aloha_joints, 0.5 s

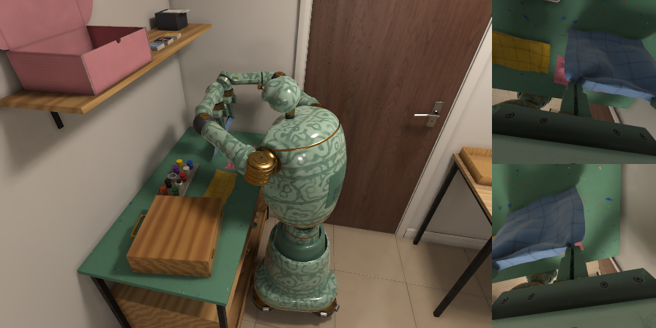R joints 120 28 -105 69 -112 119 -22, 594 -217 992, -12 -5 -99, 35 -94 0, 3. L joints 115 -3 -93 61 148 -114 123, 530 -60 994, -11 -5 -99, 36 -93 1, 3. Torso joints 234. Base. Camera -358 926 1750, 48 -64 -60, -81 -59 -2
[2.012, -0.054, -1.620, 1.060, 2.576, -1.993, 2.143, 0.02, 2.095, 0.495, -1.825, 1.204, -1.957, 2.085, -0.390, 0.03, 0.234, 0.000, 0.000, 0.000]

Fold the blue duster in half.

[2.079, -0.056, -1.605, 1.081, 2.682, -2.039, 2.199, 0.04, 2.179, 0.514, -1.856, 1.237, -1.941, 2.180, -0.438, 0.05, 0.234, 0.000, 0.000, 0.000]
